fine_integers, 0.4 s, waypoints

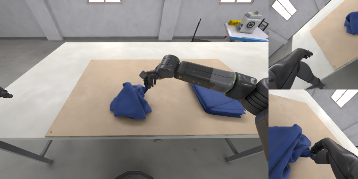R 577 -85 88, 0 0 -100, 94 35 0, 0, tips 18 47 123, 23 61 126, 6 43 124, -12 47 122, -28 49 109. L 321 458 230, 0 0 -100, -100 0 0, 96, tips 15 12 123, 21 -106 124, 4 -106 125, -13 -107 122, -28 -104 102. Base. Head 0 38. Camera 137 2 499, 71 0 -70, 0 -100 0
57703,-8471,8798,17903,25802,-45,0,1752,4710,12309,2330,6067,12595,648,4294,12378,-1237,4736,12200,-2768,4887,10930,32080,45800,23041,22193,-22206,19,9600,1503,1199,12308,2111,-10566,12423,396,-10620,12530,-1255,-10691,12154,-2815,-10436,10223,0,0,0,-7,6608

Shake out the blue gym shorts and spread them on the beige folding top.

57530,-8136,14695,17587,25330,1189,13,1949,7400,10811,2021,4122,11844,453,3826,12071,-1237,4732,12201,-2752,4964,10928,32051,45792,23058,22199,-22212,24,9600,1501,1199,12308,2111,-10566,12423,395,-10620,12530,-1256,-10691,12154,-2815,-10436,10223,-4,-4,1,-13,6604
